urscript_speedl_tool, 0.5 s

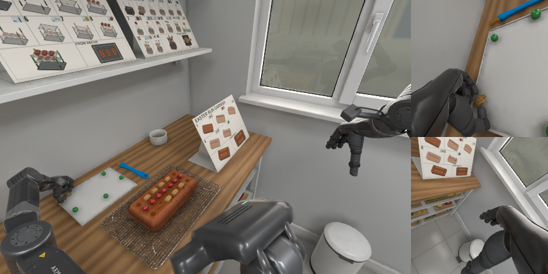R 373 329 435, 0 100 0, 5 0 100, 96, tips 15 -12 123, 21 106 124, 4 106 125, -13 107 122, -28 104 102. L -609 674 611, 0 100 1, 2 1 -100, 15, tips 17 -25 106, 17 -68 107, 6 -44 74, -10 -40 66, -21 -39 60. Base. Camera 679, 0 52 86, 100 0 0

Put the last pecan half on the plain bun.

speedl(in_tool([0.000, 0.000, 0.000, 0.00, 0.00, 0.00]), a=5) # right
rq_move(0) # right
set_thumb([0.000, 0.000, 0.000]) # right
set_index([0.000, 0.000, 0.000]) # right
set_middle([0.000, 0.000, 0.000]) # right
set_ring([0.000, 0.000, 0.000]) # right
set_little([0.000, 0.000, 0.000]) # right
speedl(in_tool([0.000, -0.001, 0.001, 0.00, 0.00, 0.00]), a=5) # left
rq_move(240) # left
set_thumb([0.001, -0.008, 0.000]) # left
set_index([0.002, 0.012, 0.000]) # left
set_middle([0.000, 0.000, 0.000]) # left
set_ring([0.000, 0.000, 0.000]) # left
set_little([0.000, 0.000, 0.000]) # left
set_base([0.000, 0.000, 0.000])
